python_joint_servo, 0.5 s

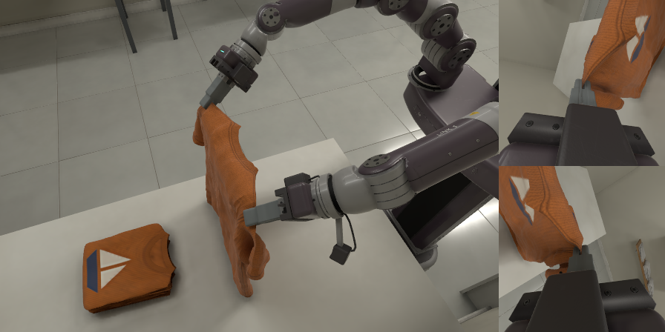R joints 5 46 2 57 -131 -30 52, 759 -164 1233, 77 31 -55, 61 -16 77, 2. L joints 1 50 -9 66 -134 -26 56, 758 133 1232, 77 -30 -56, -62 -16 -77, 3. Torso joints 783. Base. Camera 847 363 1732, -19 -55 -82, -94 33 0
right.servo_j([0.085, 0.799, 0.040, 1.003, -2.290, -0.523, 0.905])
right.gripper.move(0.002)
left.servo_j([0.022, 0.879, -0.158, 1.146, -2.337, -0.456, 0.975])
left.gripper.move(0.003)
torso.move(0.783)
base.move(0.000, 0.000, 0.000)

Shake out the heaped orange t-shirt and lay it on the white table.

right.servo_j([0.085, 0.798, 0.041, 1.004, -2.288, -0.522, 0.902])
right.gripper.move(0.000)
left.servo_j([0.022, 0.877, -0.158, 1.148, -2.336, -0.456, 0.974])
left.gripper.move(0.002)
